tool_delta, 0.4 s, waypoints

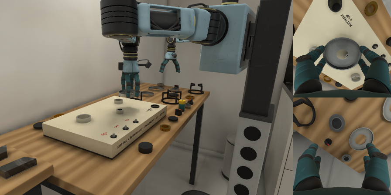R 177 218 1490, 0 100 0, -96 0 -26, 112, tips 19 -66 131, 19 66 131, -19 66 131, -19 -66 131. L -64 219 848, 0 100 0, 30 0 -96, 81, tips 19 49 131, 19 -48 132, -19 -50 131, -19 49 132. Base. Camera 361, 1 28 96, 100 -3 0

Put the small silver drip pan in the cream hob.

R501500499500500500500r500500500 L500502499500500501485t500482500i500529498m500531498r500470498 B530512558
